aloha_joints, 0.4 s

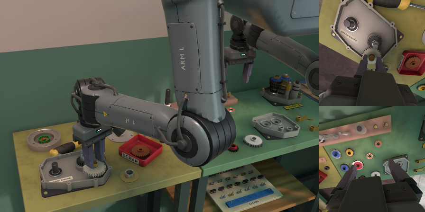R joints 0 -2 -1 101 -9 -101 10, 429 -221 156, 0 0 -100, 0 -100 0, 94. L joints -21 -7 23 107 -25 -84 27, 276 329 68, 0 0 -100, 42 -91 0, 26. Torso joints 646. Base. Camera -480 511 682, 78 -38 -50, -41 -91 5
[-0.374, -0.114, 0.396, 1.859, -0.444, -1.463, 0.464, 0.28, -0.007, -0.030, -0.009, 1.760, -0.164, -1.755, 0.170, 1.00, 0.646, 0.000, 0.000, 0.000]

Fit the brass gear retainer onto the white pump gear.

[-0.372, -0.120, 0.403, 1.869, -0.447, -1.474, 0.460, 0.00, -0.007, -0.030, -0.010, 1.759, -0.164, -1.755, 0.170, 1.00, 0.646, 0.000, 0.000, 0.000]
